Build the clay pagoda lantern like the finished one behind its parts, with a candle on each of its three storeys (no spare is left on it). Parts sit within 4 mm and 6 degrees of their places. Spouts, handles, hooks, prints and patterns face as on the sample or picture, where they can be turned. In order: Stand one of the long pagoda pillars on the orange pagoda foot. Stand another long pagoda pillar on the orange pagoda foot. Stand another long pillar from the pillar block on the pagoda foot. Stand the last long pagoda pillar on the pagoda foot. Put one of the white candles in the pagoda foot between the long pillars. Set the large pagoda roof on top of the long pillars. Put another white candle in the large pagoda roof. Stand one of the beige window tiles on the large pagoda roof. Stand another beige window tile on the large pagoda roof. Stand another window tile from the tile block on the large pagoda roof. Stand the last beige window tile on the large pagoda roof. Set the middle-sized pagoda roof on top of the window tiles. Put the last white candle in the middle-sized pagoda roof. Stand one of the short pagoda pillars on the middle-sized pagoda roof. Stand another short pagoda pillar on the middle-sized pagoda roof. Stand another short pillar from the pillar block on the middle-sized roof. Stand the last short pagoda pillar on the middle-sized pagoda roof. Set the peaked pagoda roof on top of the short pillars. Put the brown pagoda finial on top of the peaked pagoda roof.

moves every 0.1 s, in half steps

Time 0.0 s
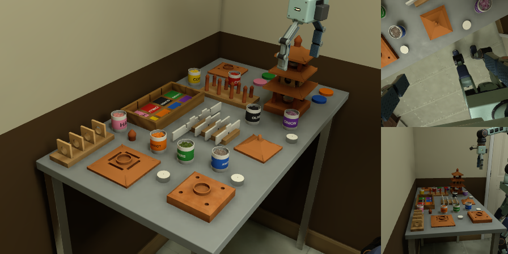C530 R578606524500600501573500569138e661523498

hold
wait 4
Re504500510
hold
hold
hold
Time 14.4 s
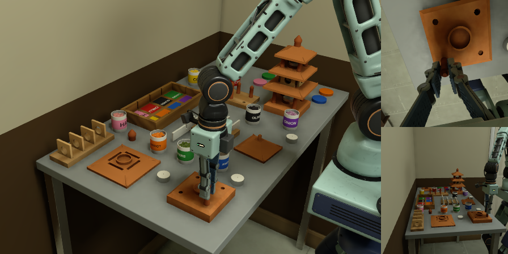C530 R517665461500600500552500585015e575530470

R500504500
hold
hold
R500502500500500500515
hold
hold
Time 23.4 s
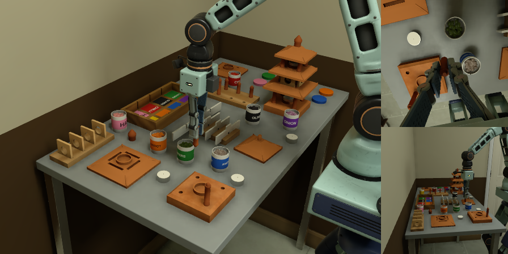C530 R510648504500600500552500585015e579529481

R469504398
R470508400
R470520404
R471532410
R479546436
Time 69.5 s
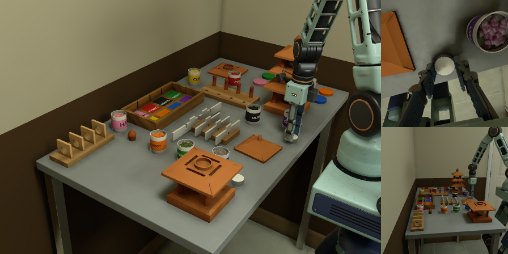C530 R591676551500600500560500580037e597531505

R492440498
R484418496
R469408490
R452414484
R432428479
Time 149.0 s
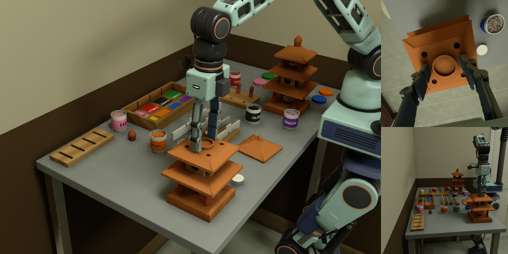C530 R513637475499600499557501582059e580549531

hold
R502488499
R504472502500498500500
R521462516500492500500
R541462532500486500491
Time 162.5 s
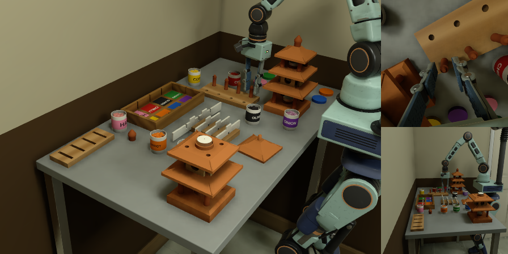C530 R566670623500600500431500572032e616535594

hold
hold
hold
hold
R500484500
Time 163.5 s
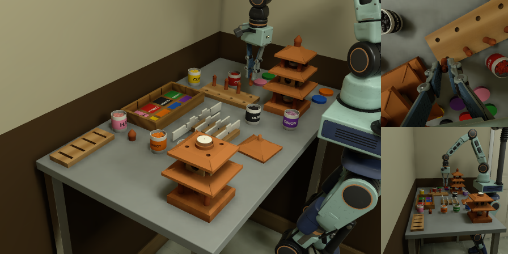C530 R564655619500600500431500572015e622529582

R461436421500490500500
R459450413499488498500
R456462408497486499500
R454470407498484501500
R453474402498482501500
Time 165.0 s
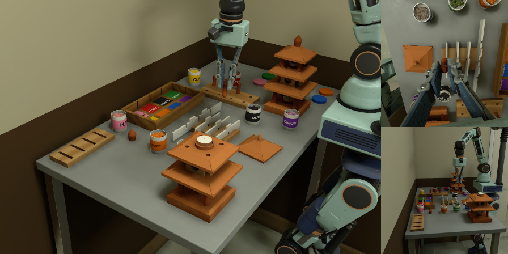C530 R531630541500600501407499538015e608529565

R473482393498482501500
R474482395498482501500
R475480397498484501500
R478480393500484500500
R481482394500484500500
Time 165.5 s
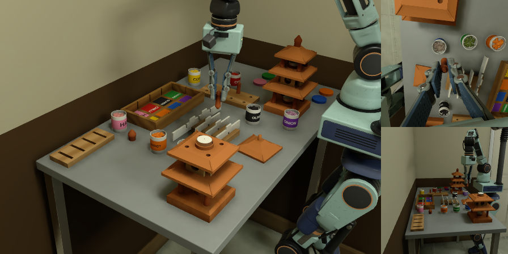C530 R523624510500600501402500521015e593535558

R481482394498482501500
R482482395498482501500
R482482393498484501500
R482486393499486503500
R483498397499490503500
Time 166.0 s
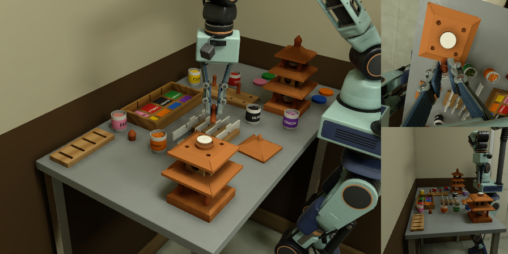C530 R519619483500600501400500507015e580545542

R486510404498494501500
R490530430
R493544460
R497540483
R500528496
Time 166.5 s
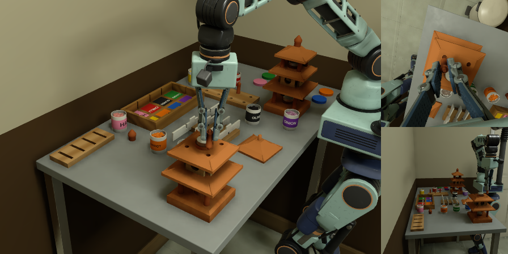C530 R516626464499600500400499503015e574555530

R500514500
hold
hold
hold
R501502502
R501506502500498500500
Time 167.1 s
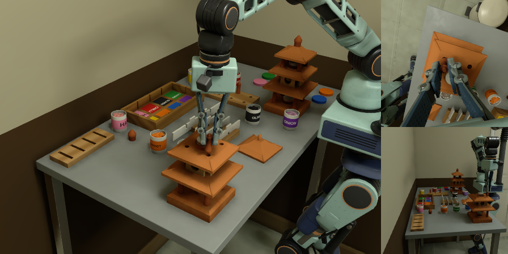C530 R516629464499600500400499503015e574555530

R500508500
R500508500
R500510500
R500510500
R498508501
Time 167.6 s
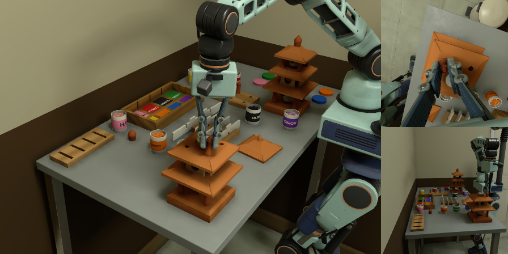C530 R516631464499600500400499502015e573556531

R498508501
R500506500
hold
hold
R500504500502500499515
R500502500
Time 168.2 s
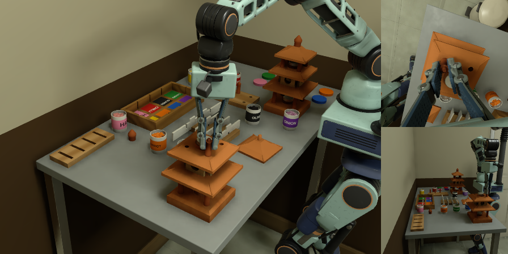C530 R515632464499600500400499502015e573556530

hold
hold
hold
hold
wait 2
R500484500
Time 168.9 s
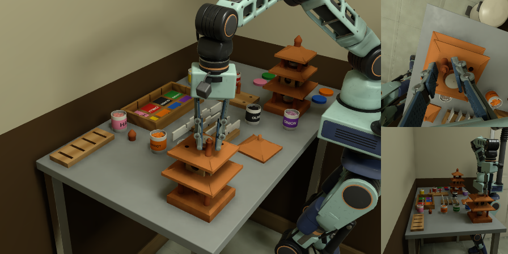C530 R516632464499600501400499502030e573556530

R499470503
R504464519
R505468541500502500503
R505484573498506501500e517462562
R506506596498512501500e522456579
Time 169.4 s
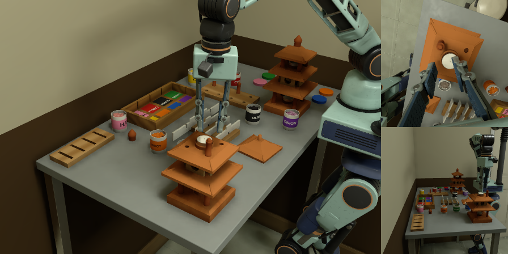C530 R516625476498600500400498506033e576550537

R509518608499518498500
R512520609499524498500
R513522608499526498500
R514522609498528501500
R516522608498528501500
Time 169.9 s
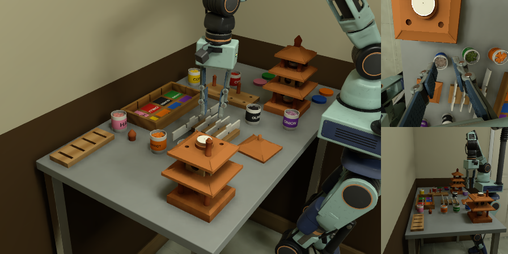C530 R520631506498600498404498529033e587539556

R517522610499528498500
R518522607499528498500
R518522607500528500500
R520522608500528500500
R521522605500526500500
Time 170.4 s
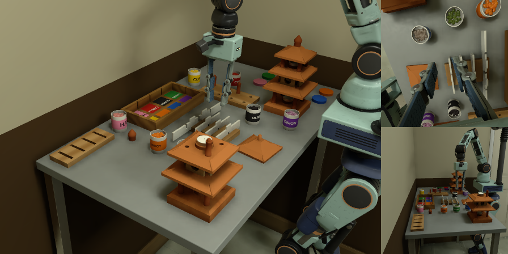C530 R526638535497600497415499553033e600532566

R523524609500528500500
R523524609498528501500
R524522606498528501500
R527524607500528500500
R527524607500528500500
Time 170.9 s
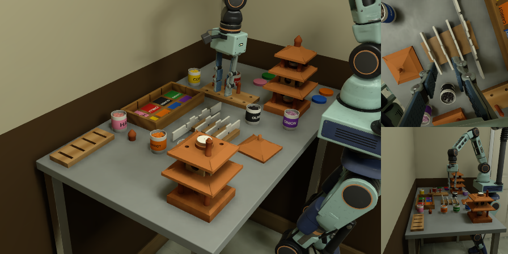C530 R533644565496600496432500573033e610529571

R528524606500526500500
R529522608500528500500
R531522607501528502500
R532522604501528502500
R532524604501528502500
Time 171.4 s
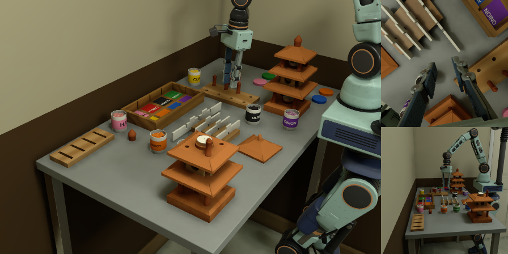C530 R541650594493600497454500589033e614529578

R535524605499526503500
R536524606498526501500e512512541
R536522606500526500500e510514542
R534522600503522501500e508514539
R531518586503514501500
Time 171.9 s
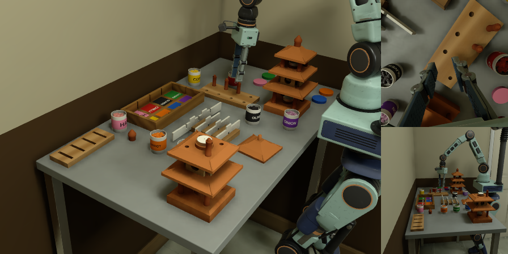C530 R551657622491600498474500597033e617532589

R527516567500508500500
R518512547
R511506528
R505502513
hold
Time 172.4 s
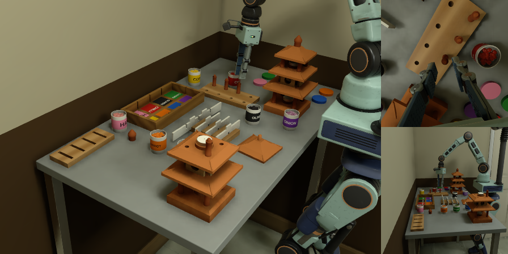C530 R555659631492600498477500597033e618535594

hold
hold
R499514498
R499530498
R499544498
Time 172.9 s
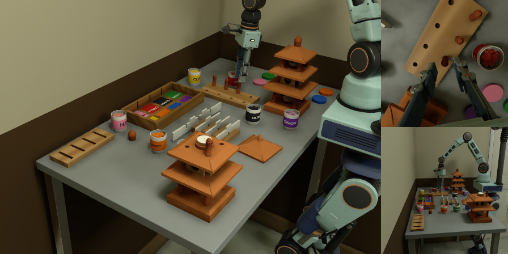C530 R554663631492600498477500597033e616536596

R499546498501500502500
R499538498
R500524500500500500479
R500510500
R500504500
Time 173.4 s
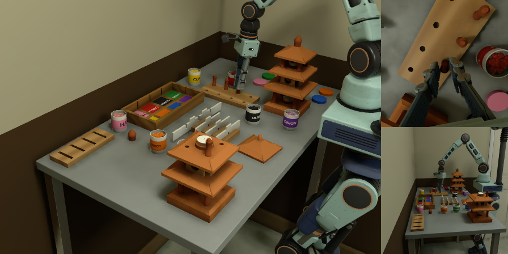C530 R554670631491600498477500597022e614539599

hold
hold
hold
R500500500500500500495
hold
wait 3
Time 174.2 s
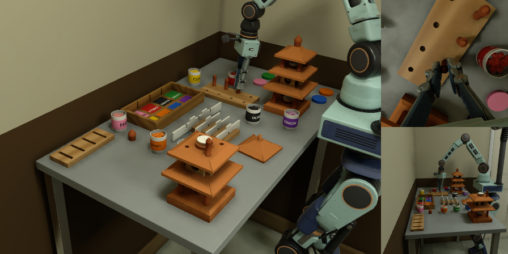C530 R554670630491600498477500597015e614539599

R500486500
R499468498
R497440490
R492420477
R485416453
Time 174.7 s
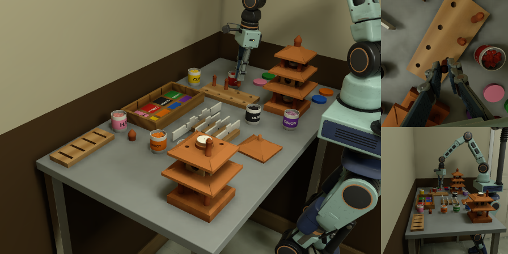C530 R554658628491600498477499597015e617534593

R477424432
R474440418
R471452408
R469462402
R468470401
